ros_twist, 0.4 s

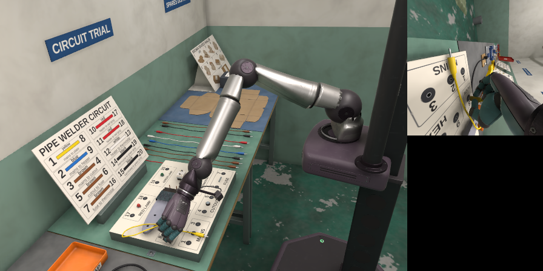R 446 553 835, 56 33 -76, -50 87 0, 0, tips 17 35 107, 18 55 109, 7 45 63, -10 43 56, -22 42 51. Base. Camera -59 1083 1591, 46 -73 -50, -86 -50 -7

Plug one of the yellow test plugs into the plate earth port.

twist: {linear: {x: 0.001, y: 0.001, z: 0.002}, angular: {x: 0.00, y: 0.00, z: 0.00}}
gripper: {position: 0.007}
thumb: {thumb_x: -0.002, thumb_y: -0.040, thumb_z: 0.013}
index: {index_x: -0.007, index_y: 0.048, index_z: 0.013}
middle: {middle_x: 0.000, middle_y: -0.003, middle_z: 0.018}
ring: {ring_x: 0.001, ring_y: -0.003, ring_z: 0.014}
little: {little_x: 0.002, little_y: -0.008, little_z: 0.016}
cmd_vel: {linear: {x: 0.000, y: 0.000}, angular: {z: 0.000}}
